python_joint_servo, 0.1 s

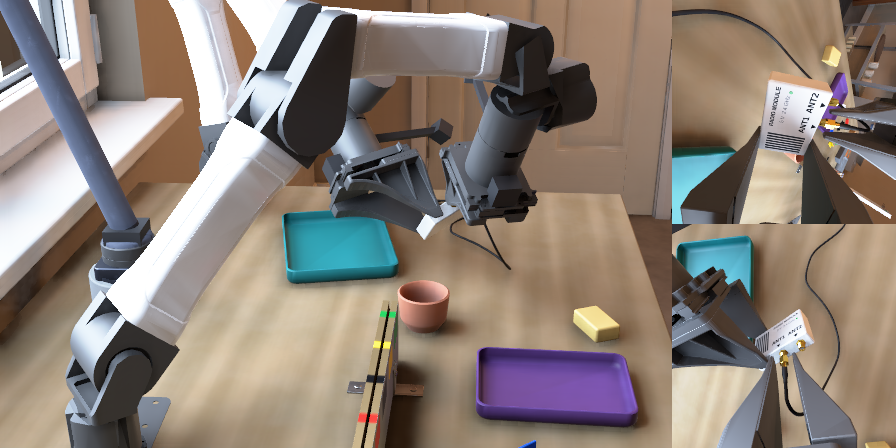R joints 36 44 55 76 62 107, 385 78 111, -21 42 -88, 93 35 -6, 18. L joints 37 -16 150 -2 78 -109, 351 90 76, 46 -60 -65, 28 -60 75, 44. Camera 344 -998 538, -9 91 -40, 100 9 -3
right.servo_j([0.626, 0.770, 0.962, 1.329, 1.088, 1.871])
right.gripper.move(0.018)
left.servo_j([0.638, -0.286, 2.621, -0.032, 1.356, -1.904])
left.gripper.move(0.044)

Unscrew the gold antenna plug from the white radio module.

right.servo_j([0.626, 0.770, 0.961, 1.330, 1.088, 1.874])
right.gripper.move(0.014)
left.gripper.move(0.034)
